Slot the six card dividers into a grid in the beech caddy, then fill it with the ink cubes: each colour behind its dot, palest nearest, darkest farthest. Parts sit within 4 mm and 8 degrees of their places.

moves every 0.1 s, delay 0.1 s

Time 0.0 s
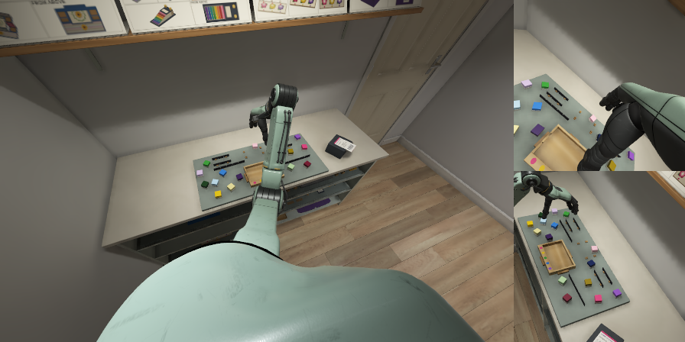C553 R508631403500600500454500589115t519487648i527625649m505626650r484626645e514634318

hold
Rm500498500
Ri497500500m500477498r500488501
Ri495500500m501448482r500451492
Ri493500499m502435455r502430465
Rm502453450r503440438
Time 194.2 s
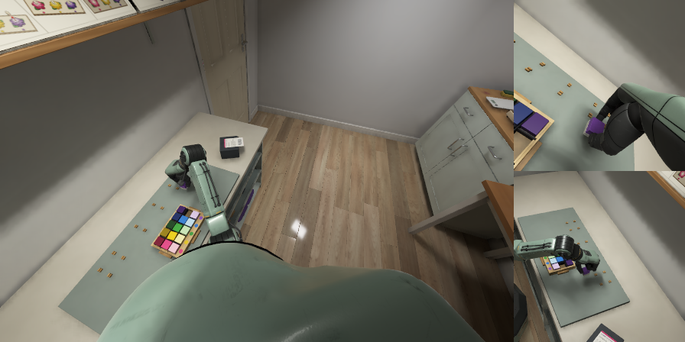C553 R417675361500600502406499535015t520532649i521577650m508554576r487551567e479657285

R514501451499501500500
R513502455
R511503461498501499500
R508507474
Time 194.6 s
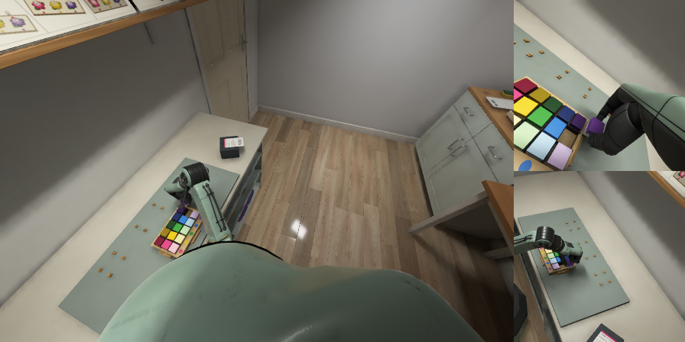C553 R423675340499600502407499536015t520532649i521577650m508554576r487551567e486665268

R504511487
R501509495
hold
hold
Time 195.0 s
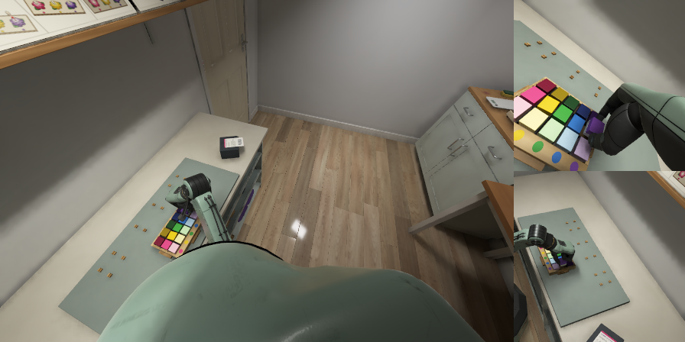C553 R425678332500600501407500537015t520532649i521577650m508554576r487551567e489667261

R500500500
hold
R500501500500501500500
R499503500501503500500t502514497
R499504500
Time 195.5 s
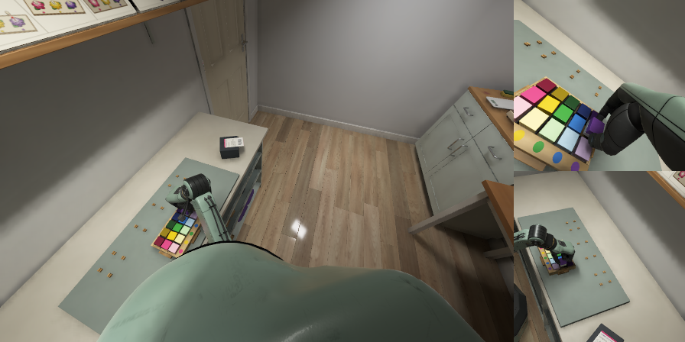C553 R425679332500600500408500538015t520532649i521577650m508554576r487551567e489667261

R500504501
R500505501
R500505500
R500505500
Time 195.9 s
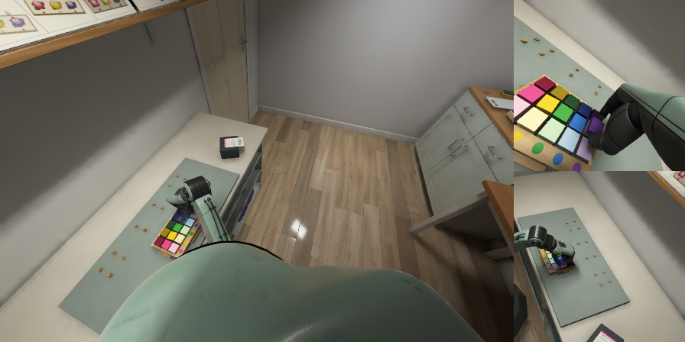C553 R425681332500600501408500539015t520532649i521577650m508554576r487551567e490667259

R500505500
hold
R501502499
hold
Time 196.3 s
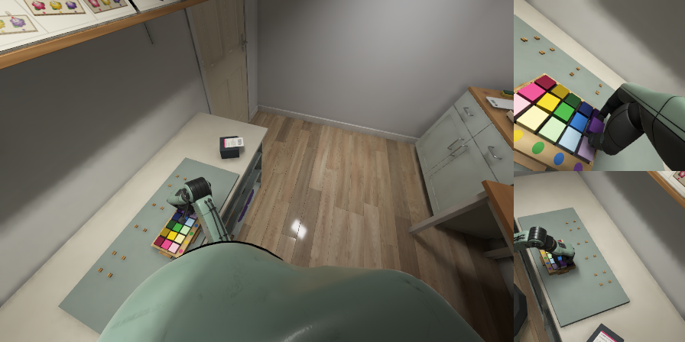C553 R425682332500600501408499539015t520532649i521577650m508554576r487551567e490667258

hold
R500501500t502512497i502488497
R500500500t501506499i501495499
Rt499500500i500501500
Rt500499500
Rt500499500
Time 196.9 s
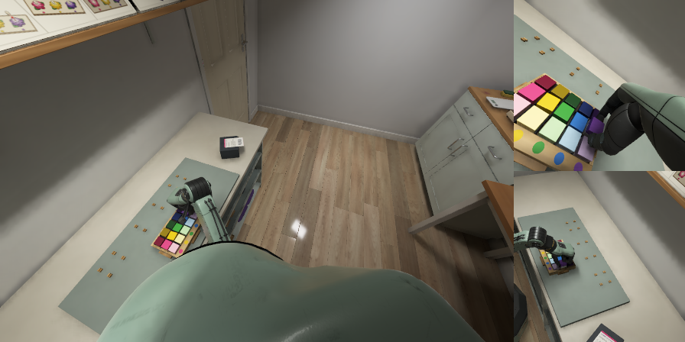C553 R425682332500600501408500539017t520531649i521579650m508554576r487551567e490667258

R500500500t500499500i500501500
Rt500499500i500502500
R500499500t500495500i499507500m500499502r500499502
R500493500i499508500m500499506r500498506
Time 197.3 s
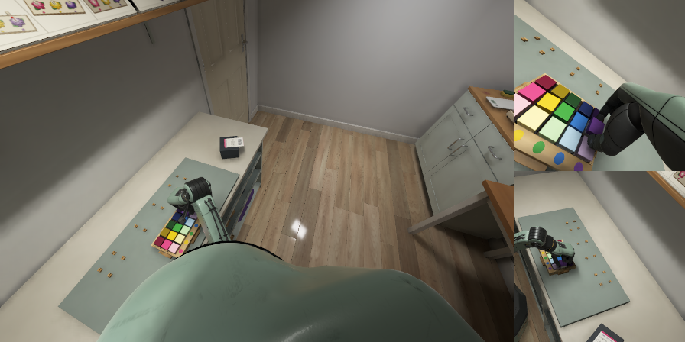C553 R425682332500600501408500539020t520529649i521580650m508554576r487551567e490667258

R500486501t500497500i499505500m500500507r500499506
R500478503t500501500m500500507r500499507
R500472507i500499500m499500507r500499506
R499468514499499500500m499498505r500499505
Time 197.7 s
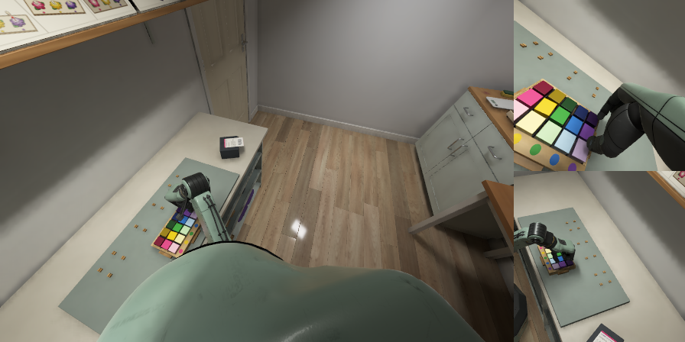C553 R425675333500600501408500539025t520526649i520587650m508554584r487549575e489667262

R499467519499498500500t500499500i500501500m500499504r500499503
R499471520499498500500t500495500i500504500m500500502
R499477518499498500500t500492500i500508500m500500502r500500501
R499483513t500489500i500510500m500500501
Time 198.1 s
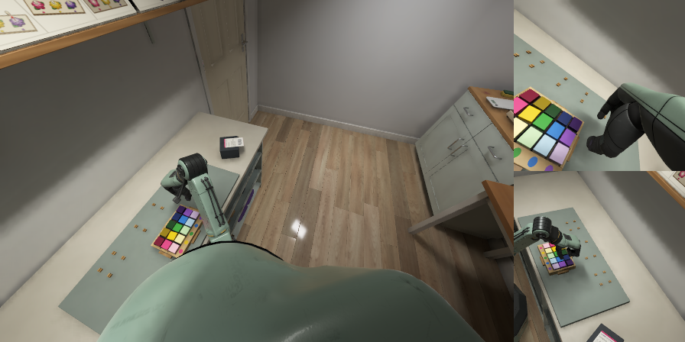C553 R425661341500600500407500537028t520524649i520589650m508552589r487548579e483662275

R499489509500499500500t500489500i500510500
R500495504
hold
R500500500
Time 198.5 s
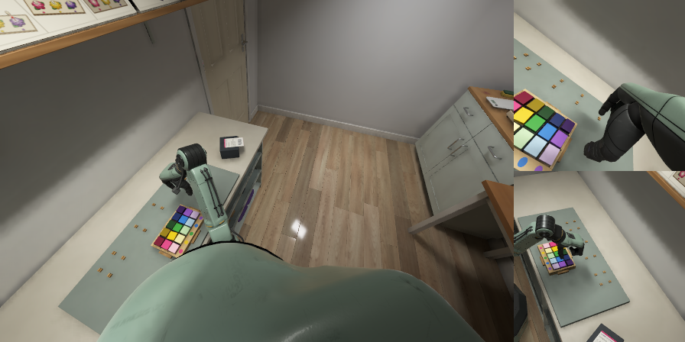C553 R425657344500600500407500536045t520512649i520600650m508552589r487549580e481659282

hold
hold
hold
hold
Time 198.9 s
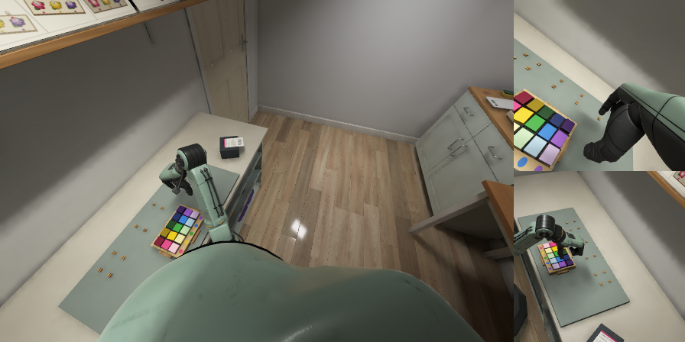C553 R425657344500600500407500536045t520512649i520600650m508552589r487549580e481659282

hold
hold
hold
hold
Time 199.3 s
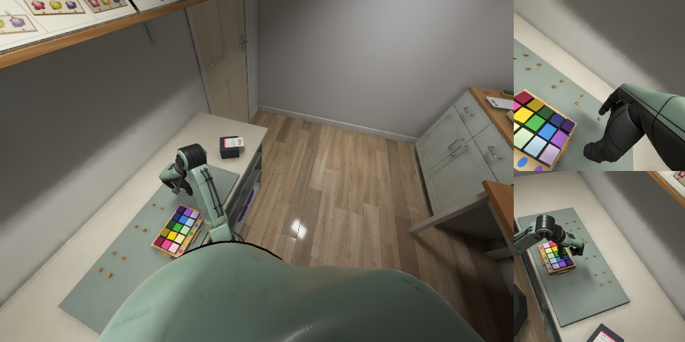C553 R425657344500600500407500536045t520512649i520600650m508552589r487549580e481659282

done
